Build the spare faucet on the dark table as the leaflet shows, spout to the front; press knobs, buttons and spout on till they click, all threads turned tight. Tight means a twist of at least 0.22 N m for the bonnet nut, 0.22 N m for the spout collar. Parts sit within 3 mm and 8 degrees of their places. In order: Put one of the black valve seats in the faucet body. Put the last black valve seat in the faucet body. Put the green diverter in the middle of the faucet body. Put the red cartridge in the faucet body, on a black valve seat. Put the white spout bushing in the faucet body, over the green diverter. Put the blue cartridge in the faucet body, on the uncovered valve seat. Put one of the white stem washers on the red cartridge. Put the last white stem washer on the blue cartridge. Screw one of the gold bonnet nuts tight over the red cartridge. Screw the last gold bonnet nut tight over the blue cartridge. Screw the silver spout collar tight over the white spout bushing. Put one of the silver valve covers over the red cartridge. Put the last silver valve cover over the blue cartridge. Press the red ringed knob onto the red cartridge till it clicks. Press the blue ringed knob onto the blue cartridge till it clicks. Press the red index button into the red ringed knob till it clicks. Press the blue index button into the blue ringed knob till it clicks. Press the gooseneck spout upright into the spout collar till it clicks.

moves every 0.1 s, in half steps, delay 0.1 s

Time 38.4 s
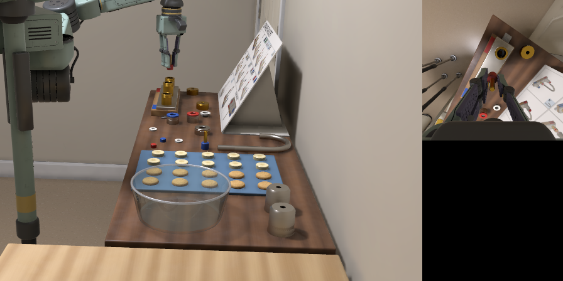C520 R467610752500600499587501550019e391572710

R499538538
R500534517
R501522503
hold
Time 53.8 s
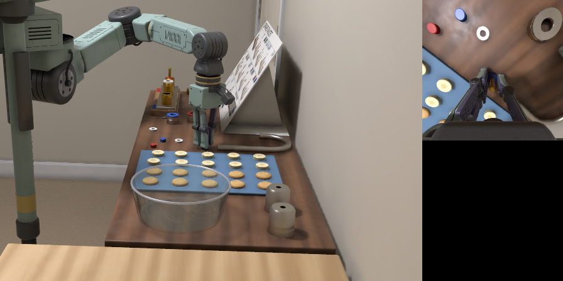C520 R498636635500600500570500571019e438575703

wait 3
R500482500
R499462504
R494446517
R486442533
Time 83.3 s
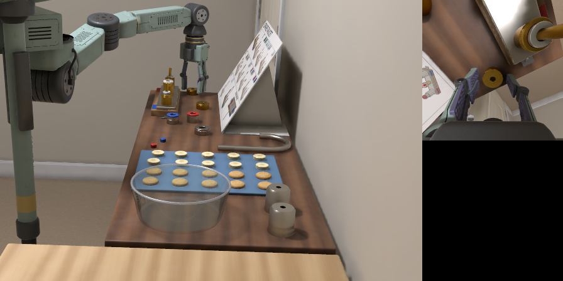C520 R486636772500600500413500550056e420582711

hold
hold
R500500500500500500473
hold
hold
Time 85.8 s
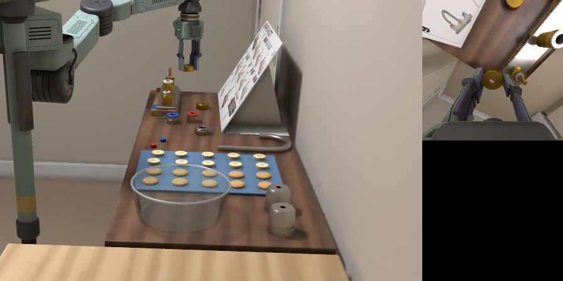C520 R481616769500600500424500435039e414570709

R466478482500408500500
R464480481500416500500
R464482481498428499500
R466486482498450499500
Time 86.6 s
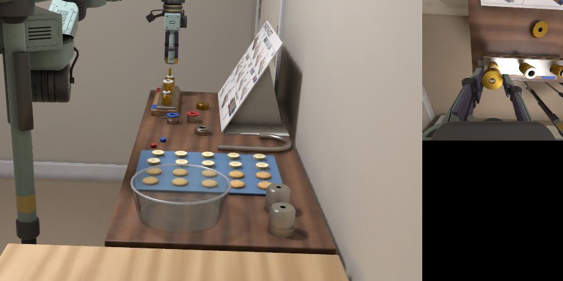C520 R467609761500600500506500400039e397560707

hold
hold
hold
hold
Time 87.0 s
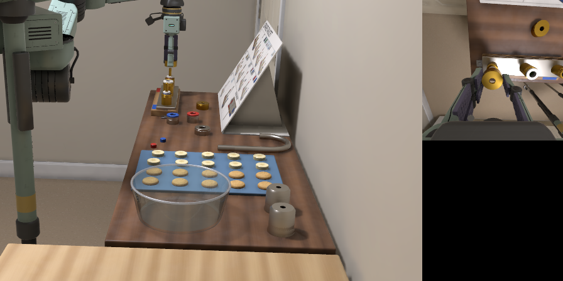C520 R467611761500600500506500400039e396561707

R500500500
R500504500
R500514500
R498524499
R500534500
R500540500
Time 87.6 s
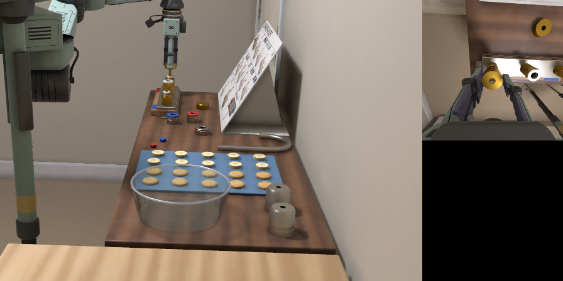C520 R467614761500600500506500400039e395562707

R500538500
R500530500
R500516500
hold
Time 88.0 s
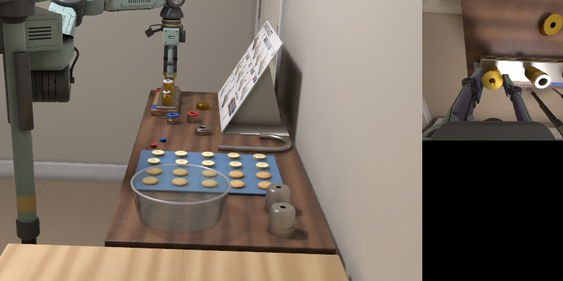C520 R467621761500600500506500400039e394565708

hold
R502504501500516500500
R502506501500536500500
R502506501500568500500
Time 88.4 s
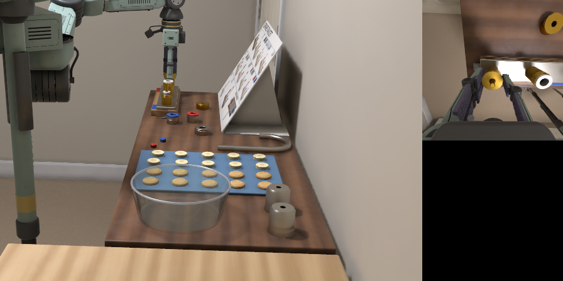C520 R467622761500600500502500400039e394565709

R502506501500596500500
R502506501500610500500
R502506501500614500500
R502504501500614500500
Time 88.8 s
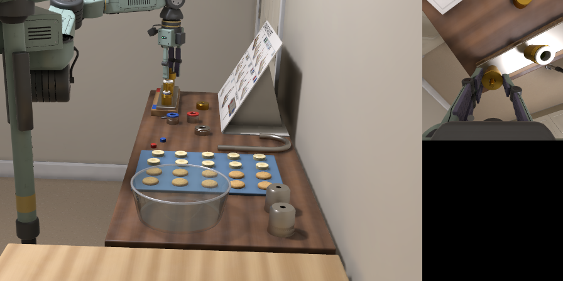C520 R467622761500600500446500416039e394568709

R502504501500614500500
R502504501500614500500
R502504501500614500500
R502504501500616500500
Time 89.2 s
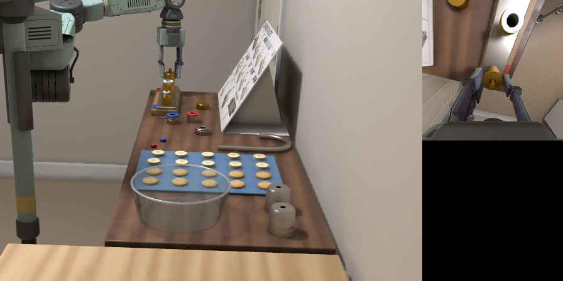C520 R467622761500600500402500480039e393571710

R501504498500616500500
R501504498500616500500
R501504498500616500500
R501504498500616500500
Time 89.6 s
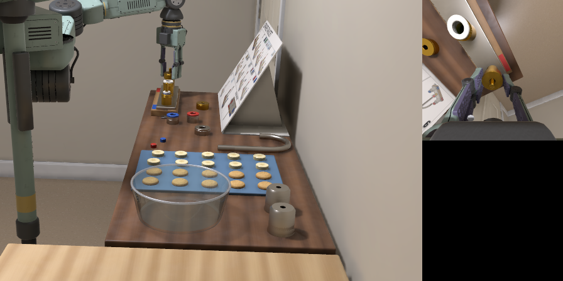C520 R467622761500600500413500549039e393574711

R501504498500616500500
R501504498500614500500
R501504498500614500500
R500504500500616500500
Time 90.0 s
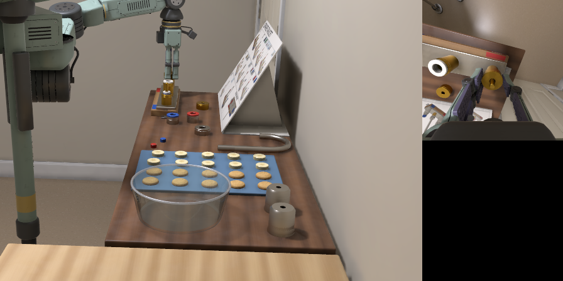C520 R467622761500600500485500599039e393576712

R500504500500616500500
R500504500500612500500
R500504500500614500500
R500502500500614500500
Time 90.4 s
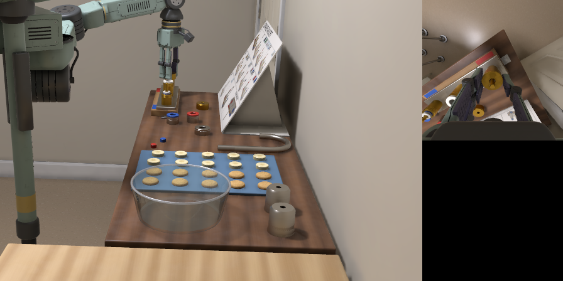C520 R467622761500600500561500579039e393578712

R500502500500616500500
R500502500500614500500
R500502500500616500500
R500502500500614500500
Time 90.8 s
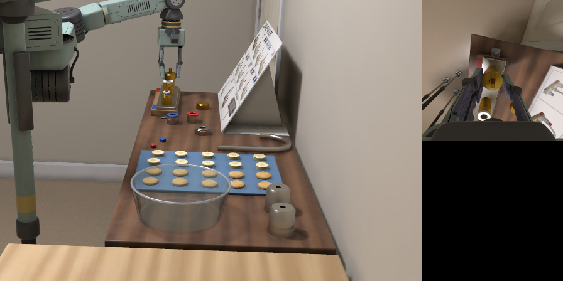C520 R467622761500600500599500510039e393579713

R500502500500606500500
R500502500500570500500
R499502502500528500500
hold
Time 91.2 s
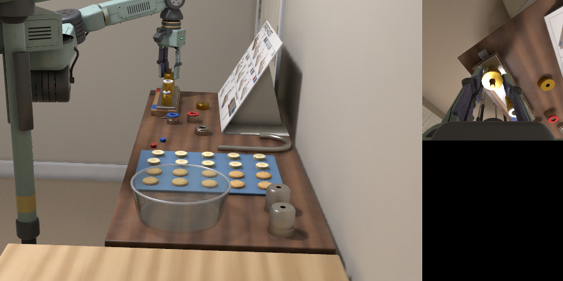C520 R467622761500600500583500445039e393581713

hold
R500502500500498500510
R500502500502496501508
R500502500500492500500
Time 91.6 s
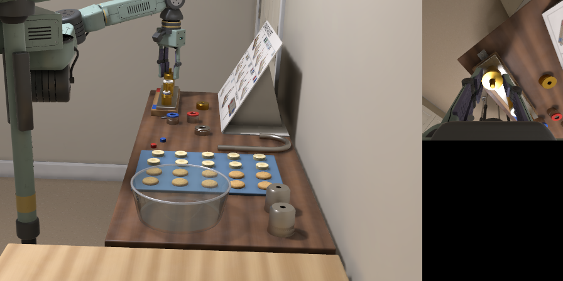C520 R467622761500600500582500443040e393581713

R500500500500482500500
R500500500500446500500
R500500500500412500500
R500498500500394500500
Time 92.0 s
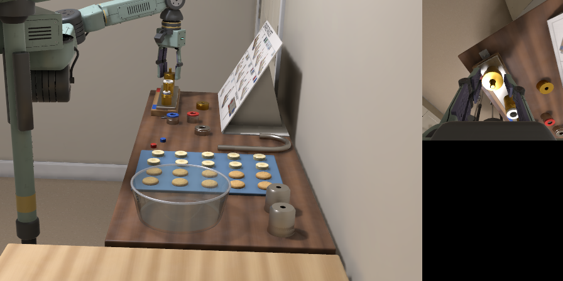C520 R467622761500600500588500452047e393580713

R500500500500388500500
R500500500500388500500
R500500500500388500500
R500498500500390500500e500500500
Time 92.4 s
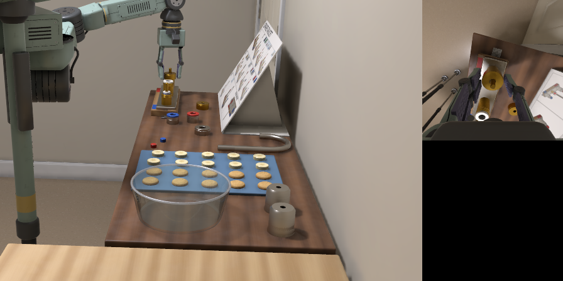C520 R467622761500600500594500535047e393579712

R500500500500388500500
R500502500500390500500
R500500500500390500500
R500500500500386500500
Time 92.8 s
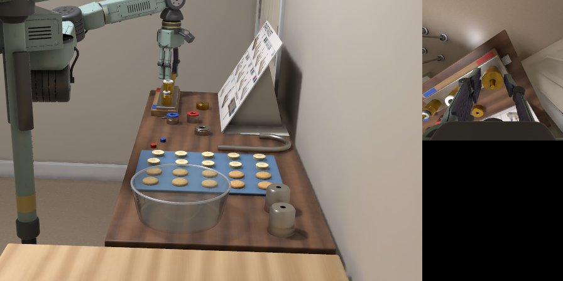C520 R467622761500600500543500591047e393578712

R500500500500390500500
R499500502500386500500
R500500500500388500500
R500500500500390500500
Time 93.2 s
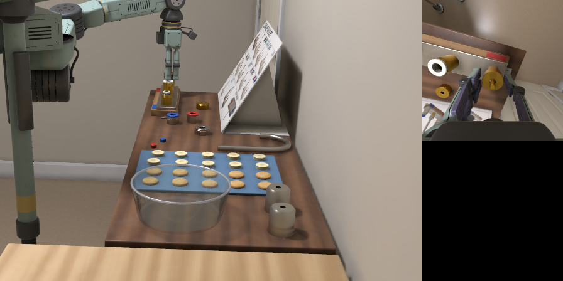C520 R467622761500600500464500593047e393576712

R500500500502390501500
R500500500502388501500
R500500500500386500500
R500498500500390500500
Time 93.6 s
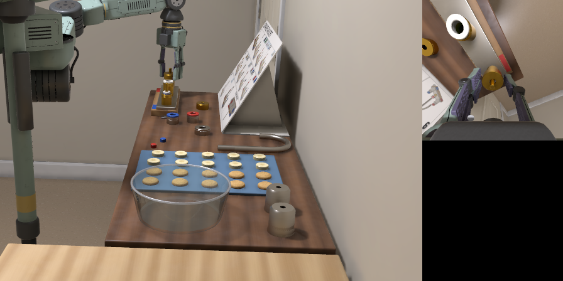C520 R467623761500600500408499540047e393574711

R500500500500388500500
R501500498501388498500
R500500500501388498500
R498500499500388500500
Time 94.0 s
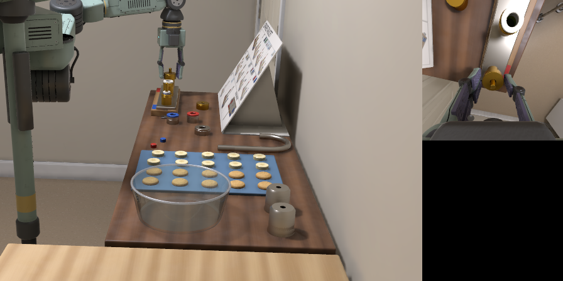C520 R467622761500600500407500464047e393571710

R500500500500390500500
R500500500500390500500
R500500500500394500482
R500500500500432500500
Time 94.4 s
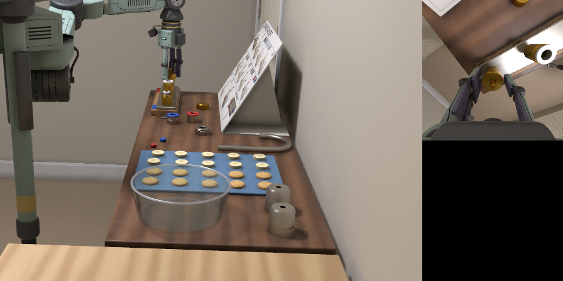C520 R467622761500600500460500408047e393568709

hold
R500500500
R499500502500506500500
R499502502500518500500
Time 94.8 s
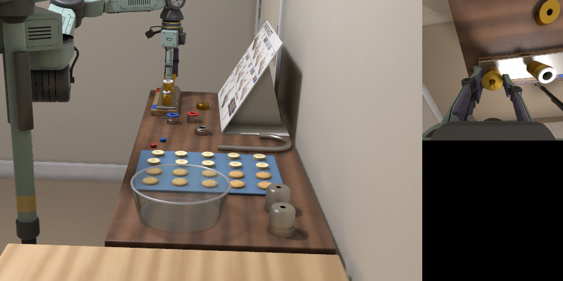C520 R467622761500600500489500401039e394566709

R500502500500536500500
R500504500500566500500
R500504500500594500500
R499504502500608500500
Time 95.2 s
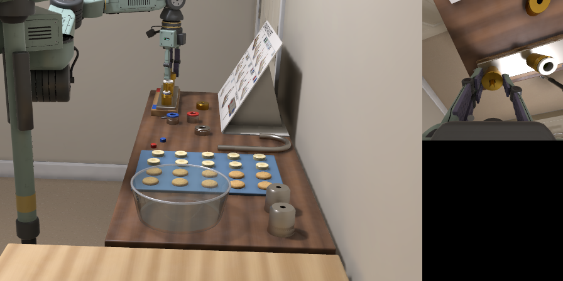C520 R467622761500600500464500407039e393567709

R499502502500610500500
R499502502500610500500
R502502501500610500500
R502502501500610500500
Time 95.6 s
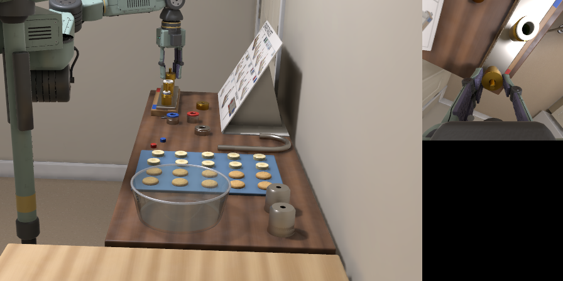C520 R467622761500600500410500457039e393570710

R502502501500610500500
R502502501500608500500
R502502501500610500500
R502502501500610500500
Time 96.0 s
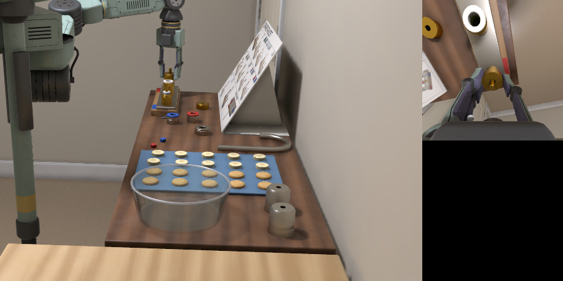C520 R467623761500600500406500533039e392573711

R502502501500612500500
R502502501500608500500
R502502501500610500500
R503502499502612501500
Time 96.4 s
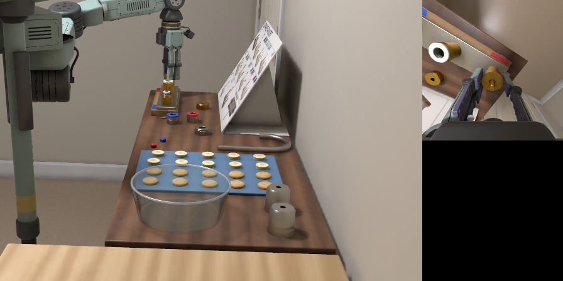C520 R467623761500600500456500590039e393576712

R501502498502612501500
R501502498502608501500
R501502498502610501500
R501502498502610501500
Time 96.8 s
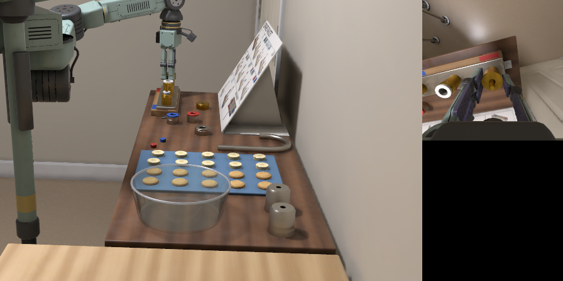C520 R467623762500600500532500595039e393577712

R501502498500610500500
R501500498500610500500
R501500498500610500500
R500500500500608500500
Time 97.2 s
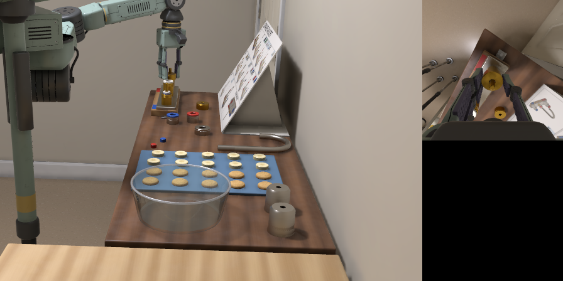C520 R467623762500600500585500553039e393579713

R500500500500608500500
R498500499500610500500
R498500499500602500500
R498500499500568500500
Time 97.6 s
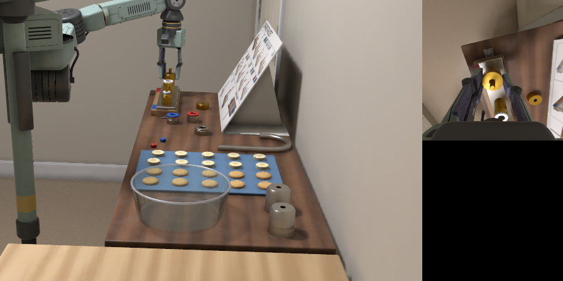C520 R467623761500600500595500470039e393580713

R500500500500526500500
hold
hold
R498500499500498500510
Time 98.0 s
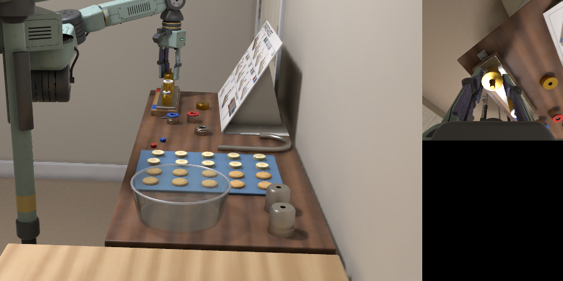C520 R467623761500600500582500443039e393581713

R498500499500496500508
R500500500500492500500
R502500501500480500500
R500500500500446500500
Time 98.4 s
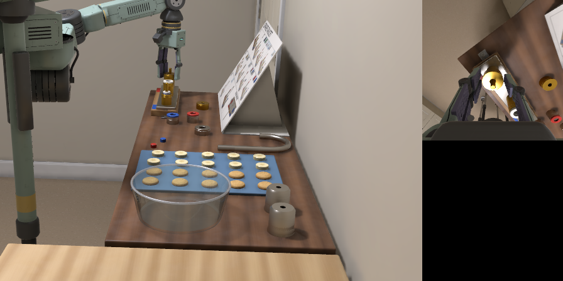C520 R467623761500600500584500445047e393581713

R500500500500412500500
R500500500500392500500
R500500500500388500500
R500500500501390498500e497502501
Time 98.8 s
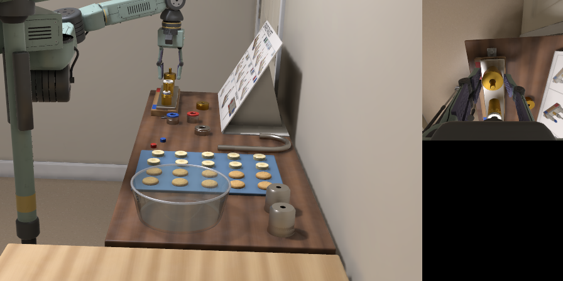C520 R467623761500600500600500505047e393580713

R500500500501388498500
R500500500500388500500
R500500500500386500500
R500500500500390500500
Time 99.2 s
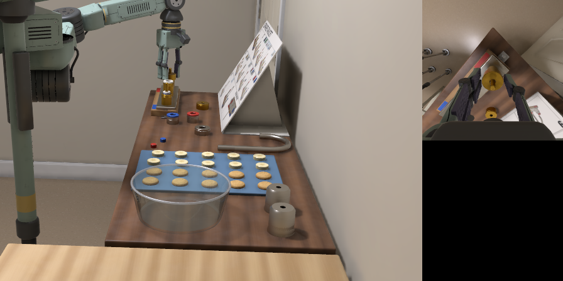C520 R467623761500600500567500574047e393579713

R500500500500388500500
R499500502500386500500
R500500500500388500500
R500500500500388500500
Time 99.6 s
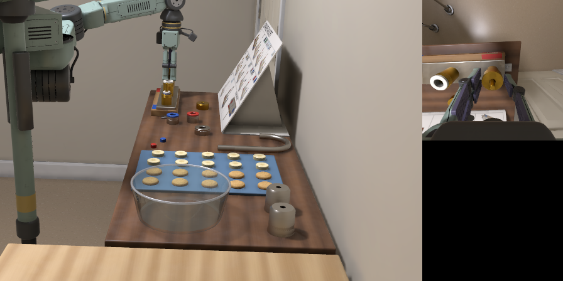C520 R467623761500600500494500600047e393577712

R500500500500388500500
R500500500500388500500
R500498500500390500500
R500500500500390500500
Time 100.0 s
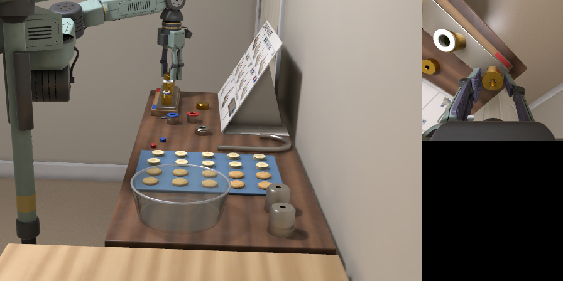C520 R467623761500600500431500572047e393575712

R500500500500388500500
R500500500500388500500
R498500499500388500500
R500500500500388500500
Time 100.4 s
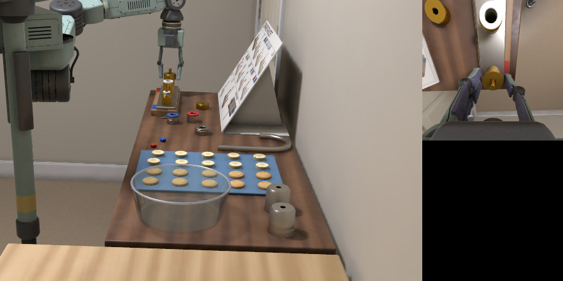C520 R467623761500600500400500492047e393573711

R500500500500388500500
R500500500500386500500
R500500500500388500500
R500500500500388500500
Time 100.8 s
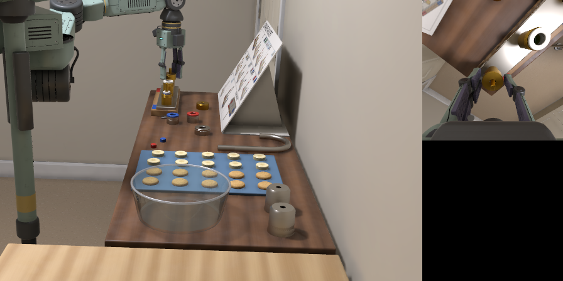C520 R467623761500600500428500430047e393570710

R501498498500398500482
R500500500500434500500
hold
hold
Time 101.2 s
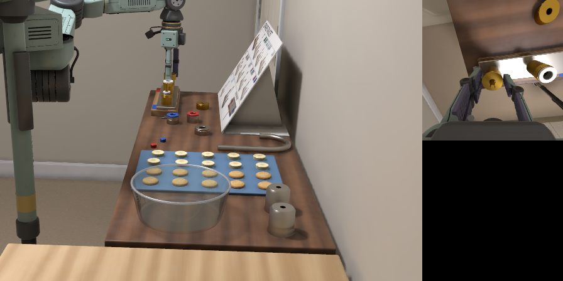C520 R467623761500600500489500401040e393567709

R500500500500506500500
R500502500502518501500
R500504500502536501500
R499504502500566500500
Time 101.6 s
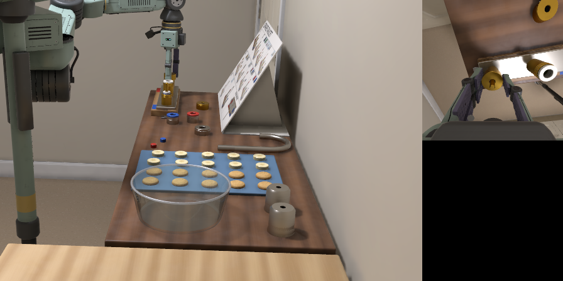C520 R467623761500600500481500402039e393567709

R499504502500594500500
R499504502500608500500
R500504500500610500500
R500504500500610500500
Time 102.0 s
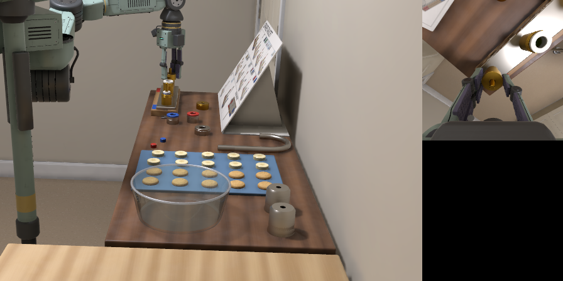C520 R467623761500600500426500433039e393569710

R500504500500612500500
R502504501500612500500
R502502501500612500500
R502502501500610500500
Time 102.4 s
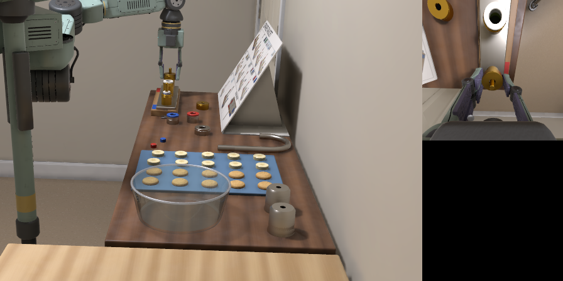C520 R467623761500600500400500504039e393572711

R502502501500612500500
R502502501500612500500
R502502501500610500500
R502502501500610500500
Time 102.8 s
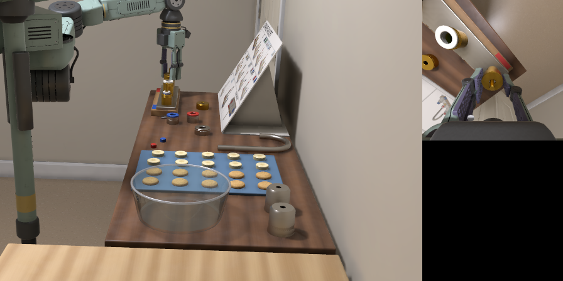C520 R467623761500600500432500573039e393575711

R502502501500612500500
R500502500500610500500
R501502498500608500500
R501502498500608500500
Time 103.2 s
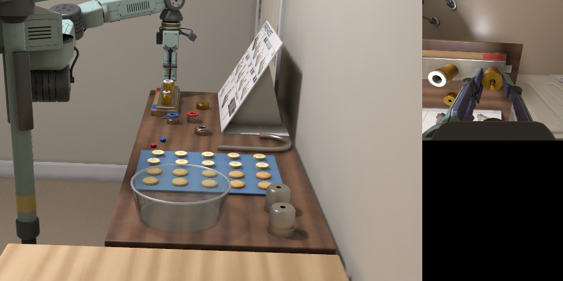C520 R467623761500600500504500600039e393577712

R501502498500610500500
R501502498500612500500
R501502498500612500500
R501502498500608500500
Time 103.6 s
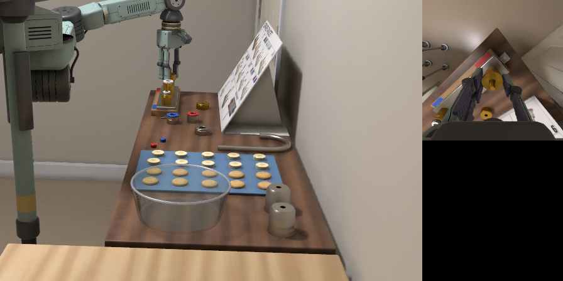C520 R467623762500600500573500568039e393579712

R500502500500608500500
R500502500500610500500
R500500500500610500500
R500500500500608500500
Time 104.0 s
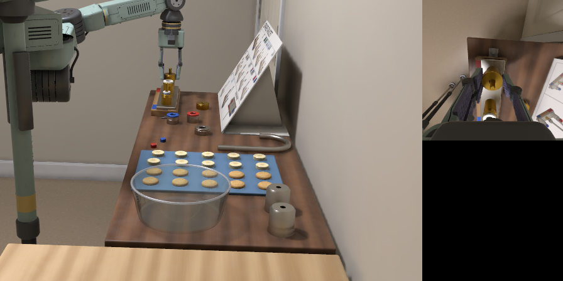C520 R467623761500600500600500498039e393580713

R500500500500602500500
R498500499500566500500
hold
hold
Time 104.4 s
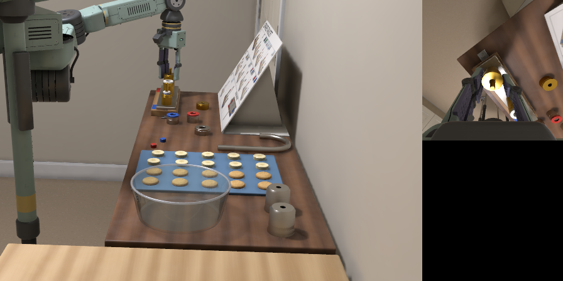C520 R467623761500600500582500443039e393581713

R500500500500500500500
hold
R500500500500500500510
R498500499500498500508
R500500500500496500500
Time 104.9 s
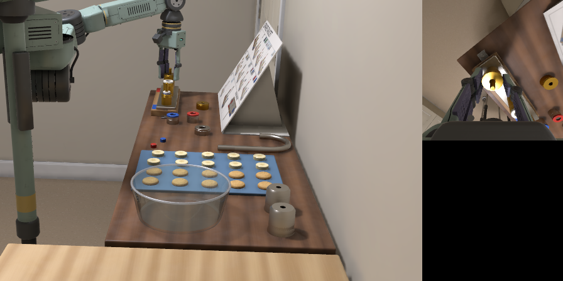C520 R467623761500600500582500443043e393581713

R500500500500492500500
R500500500500480500500
R500500500500446500500
R500500500500412500500
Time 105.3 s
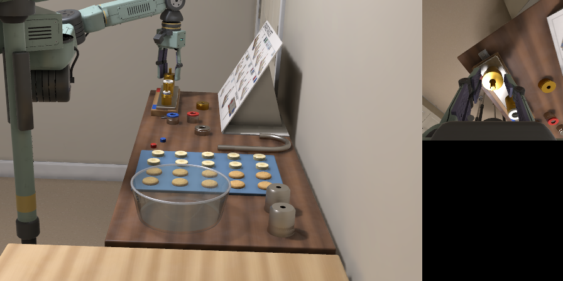C520 R467623761500600500588500452047e393581713

R500500500500394500500e500500500
R500500500500390500500
R500500500500388500500
R500500500500388500500
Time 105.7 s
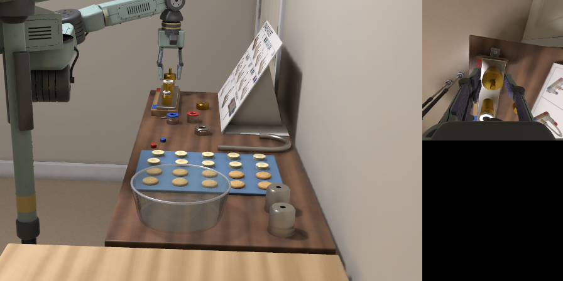C520 R467623761500600500597500524047e393580713

R500500500500388500500
R500500500500388500500
R500500500500388500500
R500500500500388500500
